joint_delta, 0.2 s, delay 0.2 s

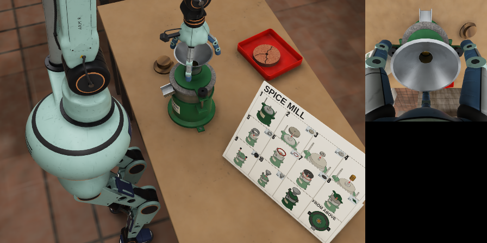R joints 0 -9 131 0 49 -60, 297 0 261, 1 0 -100, 51 86 1, 142, tips 0 -82 146, 71 41 147, -71 41 146. Torso joints 269. Base. Camera -63 -894 1275, 20 54 -82, 94 -34 0

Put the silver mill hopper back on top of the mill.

R500487488500525500500i500500500m500500500 B500500500
